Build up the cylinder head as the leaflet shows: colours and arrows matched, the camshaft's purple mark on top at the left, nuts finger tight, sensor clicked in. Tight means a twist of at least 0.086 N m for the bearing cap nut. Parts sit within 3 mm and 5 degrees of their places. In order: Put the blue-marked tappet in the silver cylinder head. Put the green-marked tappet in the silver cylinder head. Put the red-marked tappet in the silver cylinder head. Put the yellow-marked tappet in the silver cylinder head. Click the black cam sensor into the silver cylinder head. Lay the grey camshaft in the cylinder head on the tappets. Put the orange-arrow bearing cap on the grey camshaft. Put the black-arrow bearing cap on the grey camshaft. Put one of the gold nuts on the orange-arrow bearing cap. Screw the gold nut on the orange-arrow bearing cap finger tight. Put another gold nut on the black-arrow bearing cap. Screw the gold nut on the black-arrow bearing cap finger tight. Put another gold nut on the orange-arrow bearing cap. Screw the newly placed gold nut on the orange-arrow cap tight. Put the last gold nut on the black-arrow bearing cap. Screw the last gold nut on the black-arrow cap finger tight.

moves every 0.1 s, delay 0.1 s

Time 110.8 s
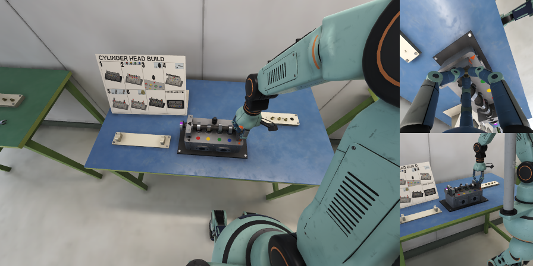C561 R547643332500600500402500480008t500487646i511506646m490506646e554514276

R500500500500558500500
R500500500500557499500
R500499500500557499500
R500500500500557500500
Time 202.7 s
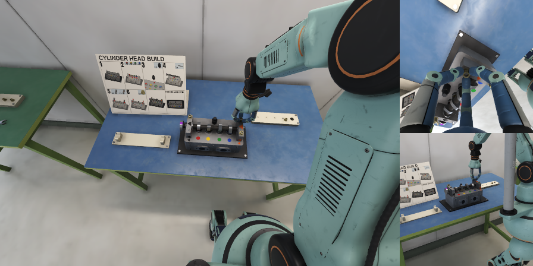C561 R548643348500600500491500400011t500486647i512507647m488506647e554521286

Rt500507496i489494494m511494494
Rt500515491i480488486m520489486
Rt500520487i474485480m526485480
R500499500500504499500t500519488m525486481
R500499500500512499500i475486482m524486482
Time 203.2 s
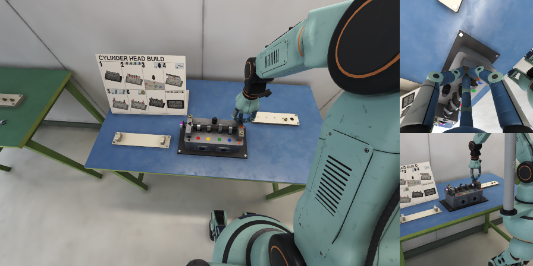C561 R548643348500600500490500400007t500488645i510506646m490506646e554521286

R500499500500525500500t500518489
R500499500500541500500
R500499500500550500500
R500499500500553499500
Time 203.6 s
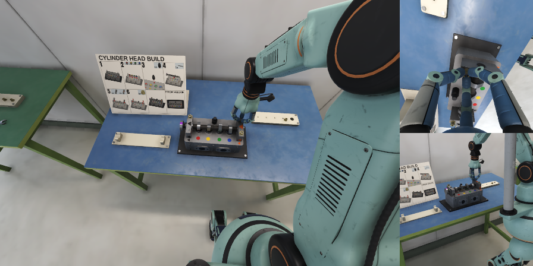C561 R548643348500600500446500416007t500489645i510506646m491506646e554521286

R500499500500554499500
R500499500500553499500
R500499500500554499500
R500499500500553500500
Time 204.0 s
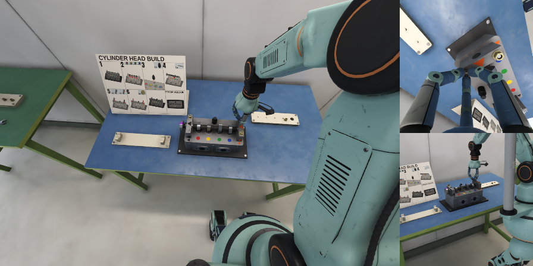C561 R548643349500600500404500471007t500489645i510506646m490506646e554521286

R500499500501553500500
R500499500500553499500
R499499500500553499500
R499499500500554499500
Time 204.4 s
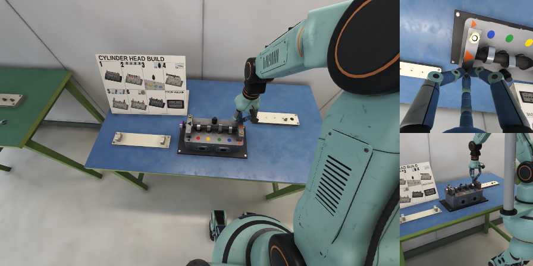C561 R548644349500600500418500558007t500488645i510506646m490505646e554521286

R500499500500553500500
R500499500500554500500
R500499499500555499500
R499499499500554499500
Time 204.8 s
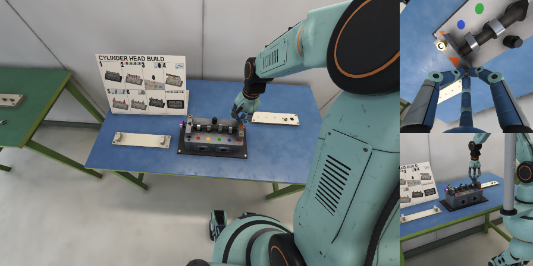C561 R548644349500600500485500599007t500488645i510506646m490505646e554521286

R499499500500553499500
R500499500501553500500
R499499500501554500500
R499499500500553499500
